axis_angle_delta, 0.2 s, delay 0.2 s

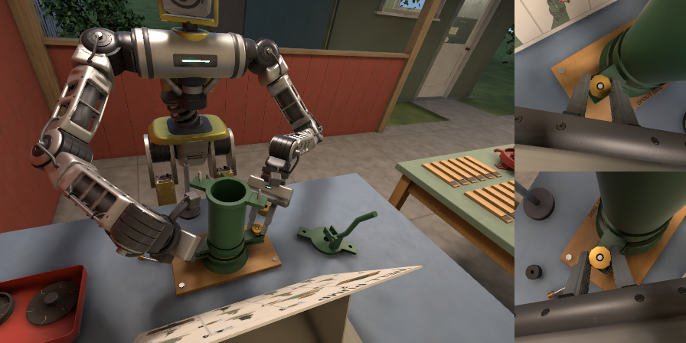R 463 -91 81, -39 41 -82, 72 69 0, 27. L 461 76 83, 40 -40 -82, -70 -71 0, 27. Base. Camera 846 -137 570, -73 36 -58, 37 92 11

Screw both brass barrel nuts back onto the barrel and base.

right position: -0.2 0.1 -0.1; rotation: 0.01 0.01 -1.00 49.9; gripper: 0.0
left position: 0.2 0.1 -0.1; rotation: 0.00 0.00 -1.00 49.3; gripper: 0.0
base: 0.0 0.0 0.0
